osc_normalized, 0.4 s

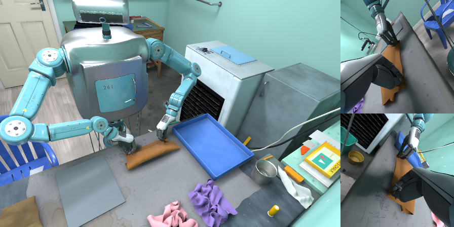R 335 -40 23, 17 0 -98, 31 95 5, 0, tips 15 44 123, 20 56 125, 4 53 124. L 334 168 23, 18 0 -98, -33 94 -6, 0, tips 15 -44 122, 19 -57 125, 4 -54 123. Base. Camera 945 -253 814, -62 46 -64, 53 84 9

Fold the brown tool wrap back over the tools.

[0.002, -0.001, -0.012, 0.000, 0.000, 0.000, 1.00, 0.000, 0.000, 0.000, 0.000, 0.000, 0.000, 0.000, 0.000, 0.000, 0.000, 0.001, -0.008, 0.000, 0.000, 0.000, 1.00, 0.000, 0.000, 0.000, 0.000, 0.000, 0.000, 0.000, 0.000, 0.000, 0.000, 0.000, 0.000]
